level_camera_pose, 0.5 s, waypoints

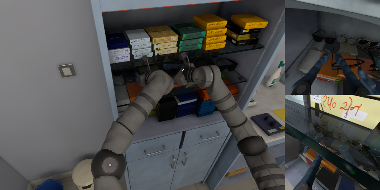R 97 458 713, -62 34 70, 60 -36 71, 48. L -18 482 713, -33 43 84, 93 1 36, 17. Camera 548, -1 65 76, 100 1 0
R524615428438534570560464571048 L495620428467543584593501536017

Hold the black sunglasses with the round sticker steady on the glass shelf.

R524614428437535570559463572048 L495625432465542584592501539000
